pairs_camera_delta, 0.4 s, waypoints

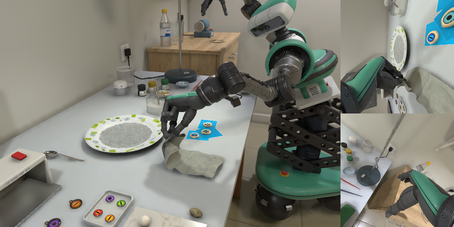R 224 -509 1316, 3 91 41, -93 -13 35, 96, tips 15 -12 123, 21 106 124, 4 106 125, -13 107 122, -28 104 102. L -3 58 704, -46 88 -7, 68 30 -67, 0, tips 15 -39 125, 24 -49 125, 3 -44 124, -10 -43 56, -22 -42 51. Camera 414, -3 -91 -42

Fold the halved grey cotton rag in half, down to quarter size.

R: position x=+0 y=+0 z=+0 rotation rx=+0.0 ry=+0.0 rz=+0.1 | L: position x=+38 y=+7 z=-18 rotation rx=+2.1 ry=+5.7 rz=+8.7 thumb thumb_x=+2 thumb_y=-18 thumb_z=-7 index index_x=-4 index_y=+10 index_z=-4 middle middle_x=+2 middle_y=+5 middle_z=-3 ring ring_x=+0 ring_y=+0 ring_z=+0 little little_x=+0 little_y=+0 little_z=+0
